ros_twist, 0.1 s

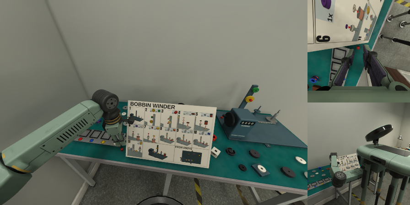R 528 219 100, 2 -3 -100, -96 -29 -1, 25. Base. Camera 243 12 556, 80 11 -58, 14 -99 0

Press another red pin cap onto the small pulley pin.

twist: {linear: {x: 0.001, y: 0.018, z: -0.093}, angular: {x: 0.00, y: 0.05, z: -0.03}}
gripper: {position: 0.024}
cmd_vel: {linear: {x: 0.000, y: 0.000}, angular: {z: 0.00}}
